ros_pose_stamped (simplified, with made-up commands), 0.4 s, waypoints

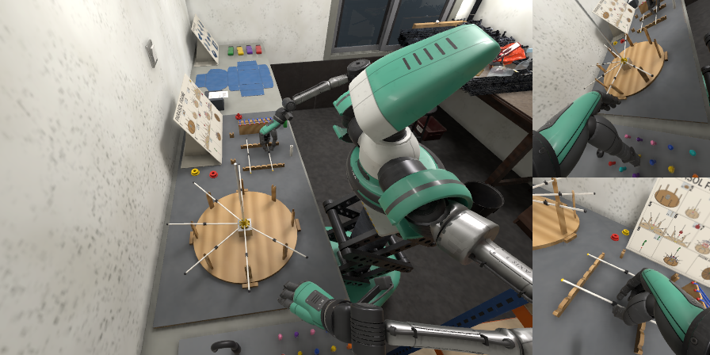R 368 -400 49, 0 31 -95, 100 -1 0, 4, tips 15 33 125, 16 60 126, 7 43 74, -10 41 66, -21 39 60. L 379 349 177, 0 1 -100, -57 82 1, 96, tips 15 12 123, 21 -106 124, 4 -106 125, -12 -107 122, -28 -104 102. Base. Camera 494 516 826, -8 -68 -73, -99 14 -2
right_pose: {position: {x: 0.3683, y: -0.4002, z: 0.0487}, orientation: {x: -0.701, y: -0.696, z: -0.109, w: 0.111}}
right_gripper: {position: 0.0039}
right_thumb: {thumb_x: 0.0147, thumb_y: 0.0329, thumb_z: 0.1246}
right_index: {index_x: 0.0156, index_y: 0.0603, index_z: 0.1258}
right_middle: {middle_x: 0.0067, middle_y: 0.0432, middle_z: 0.0740}
right_ring: {ring_x: -0.0101, ring_y: 0.0406, ring_z: 0.0661}
right_little: {little_x: -0.0211, little_y: 0.0393, little_z: 0.0596}
left_pose: {position: {x: 0.3786, y: 0.3492, z: 0.1767}, orientation: {x: -0.298, y: 0.954, z: 0.003, w: 0.001}}
left_gripper: {position: 0.0960}
left_thumb: {thumb_x: 0.0151, thumb_y: 0.0120, thumb_z: 0.1231}
left_index: {index_x: 0.0211, index_y: -0.1057, index_z: 0.1242}
left_middle: {middle_x: 0.0040, middle_y: -0.1062, middle_z: 0.1253}
left_ring: {ring_x: -0.0125, ring_y: -0.1069, ring_z: 0.1216}
left_little: {little_x: -0.0281, little_y: -0.1044, little_z: 0.1022}
base: {forward: 0.0000, left: 0.0000, turn_left: 0.000}

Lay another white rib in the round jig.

right_pose: {position: {x: 0.3692, y: -0.3959, z: 0.0342}, orientation: {x: -0.701, y: -0.697, z: -0.107, w: 0.112}}
right_gripper: {position: 0.0001}
right_thumb: {thumb_x: 0.0147, thumb_y: 0.0369, thumb_z: 0.1246}
right_index: {index_x: 0.0156, index_y: 0.0563, index_z: 0.1258}
right_middle: {middle_x: 0.0067, middle_y: 0.0432, middle_z: 0.0741}
right_little: {little_x: -0.0208, little_y: 0.0393, little_z: 0.0598}
left_pose: {position: {x: 0.3788, y: 0.3492, z: 0.1766}, orientation: {x: -0.298, y: 0.954, z: 0.003, w: 0.001}}
